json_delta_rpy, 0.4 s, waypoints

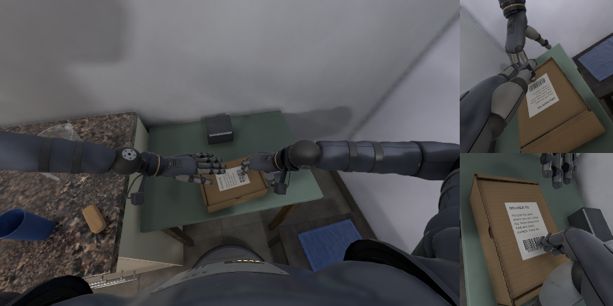R 380 -135 107, -5 -7 -100, 60 80 -9, 96, tips 15 -12 123, 21 106 124, 4 106 125, -12 107 122, -28 104 102. L 377 74 134, -1 -26 -96, -15 95 -26, 29, tips 56 -104 74, 27 -144 96, 5 -151 105, -18 -145 97, -40 -123 85. Base. Head -6 56. Camera 121 -7 670, 56 -6 -83, -11 -99 0

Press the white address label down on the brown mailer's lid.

{"right": {"position": {"x": 0.1, "y": 1.5, "z": -12.4}, "rotation": {"roll": -0.1, "pitch": 0.0, "yaw": -0.1}, "thumb": {"thumb_x": 0.3, "thumb_y": 0.4, "thumb_z": 0.4}, "index": {"index_x": -0.1, "index_y": 0.1, "index_z": 0.1}, "middle": {"middle_x": 0.0, "middle_y": 0.2, "middle_z": 0.0}, "ring": {"ring_x": 0.0, "ring_y": 0.2, "ring_z": -0.1}, "little": {"little_x": 0.4, "little_y": -0.5, "little_z": 0.5}}, "left": {"position": {"x": -0.2, "y": -0.3, "z": 0.1}, "thumb": {"thumb_x": -0.4, "thumb_y": -0.4, "thumb_z": 0.7}, "index": {"index_x": 0.1, "index_y": 0.0, "index_z": 0.0}, "middle": {"middle_x": 0.0, "middle_y": -3.0, "middle_z": -3.8}, "ring": {"ring_x": 0.0, "ring_y": 0.4, "ring_z": 0.9}, "little": {"little_x": -0.1, "little_y": 0.0, "little_z": 0.0}}, "head": {"pan": -0.2, "tilt": 0.0}}
